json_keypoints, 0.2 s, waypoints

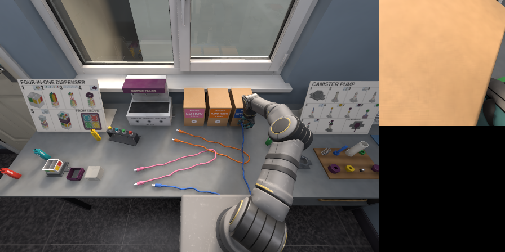R 591 -146 48, 17 42 -89, -12 -89 -44, 32, tips 13 17 105, 20 62 105, 5 61 105. Base. Head 0 52. Camera 15 158 773, 61 0 -79, 0 -100 0
{"arm": {"points": [570.4, -196.1, 154.9, 594.2, -123.0, 59.3, 587.8, -168.8, 36.5], "thumb": [12.6, 17.4, 104.6], "index": [20.2, 61.6, 105.3], "middle": [5.1, 61.5, 105.1]}, "base": [0.0, 0.0, 0.000], "head": [0.001, 0.908]}

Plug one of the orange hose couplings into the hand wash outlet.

{"arm": {"points": [563.5, -201.9, 167.8, 587.4, -129.3, 72.0, 581.1, -174.1, 49.7], "thumb": [12.7, 16.9, 104.6], "index": [20.2, 61.6, 105.5], "middle": [5.2, 61.3, 105.4]}, "base": [0.3, 0.5, 0.000]}
